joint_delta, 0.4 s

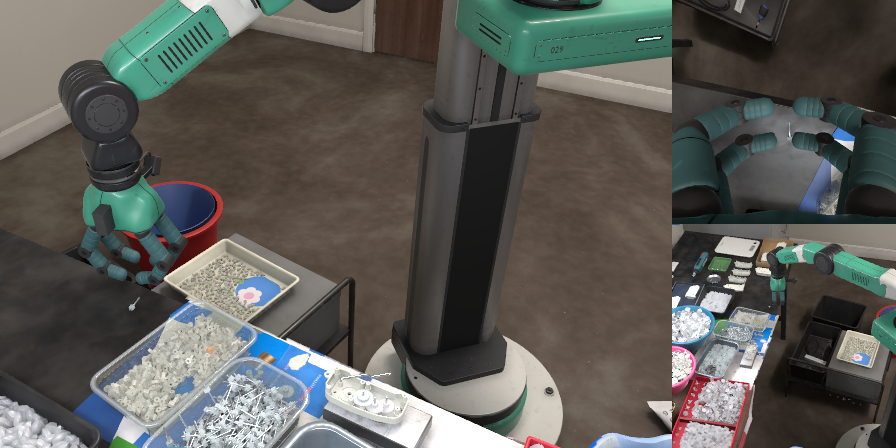R joints 77 86 34 -1 61 -136, 203 -653 746, -2 1 -100, 51 86 0, 15, tips 18 -15 130, 18 15 130, -18 15 130, -18 -15 130. Torso joints 831. Camera 916 -596 1311, -77 23 -59, 29 96 0

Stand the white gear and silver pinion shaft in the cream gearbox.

R496510495500495494501t500499500i500500500m500500500r500501500
